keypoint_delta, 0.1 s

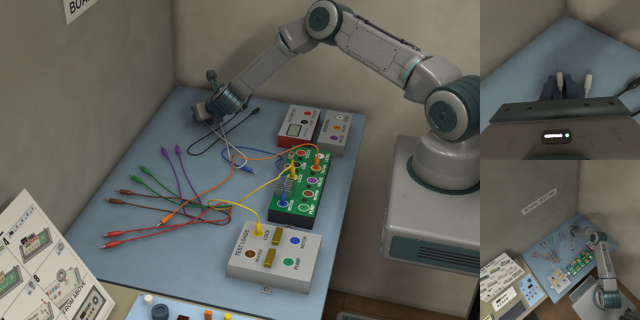R -103 992 1602, -39 65 66, 86 1 50, 22. Base. Camera 1008, 1 58 81, 100 -1 0

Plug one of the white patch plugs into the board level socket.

R501500500517499511480499489 B500500500
